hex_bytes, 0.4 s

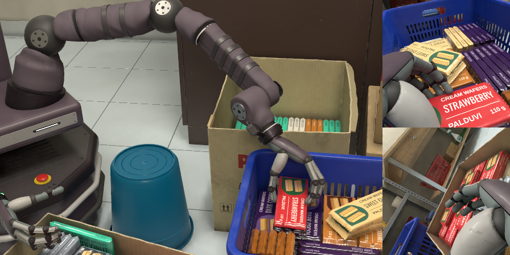R -348 819 1045, 99 -8 9, 9 10 -99, 114, tips 15 -24 137, 21 109 141, 4 109 141, -13 110 136, -28 111 118. L 199 871 1119, -5 87 -49, -97 6 22, 66, tips 15 1 140, 21 -78 141, 4 -83 141, -12 -82 136, -27 -83 121. Camera 1198, -3 51 86, 100 5 0

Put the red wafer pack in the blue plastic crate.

8008007FF80080080000080080080080080080080080080080080080080080080080A8037FA8008008006EF80E8B18008067D58067F579A8137FA7CE80E7F37ED800
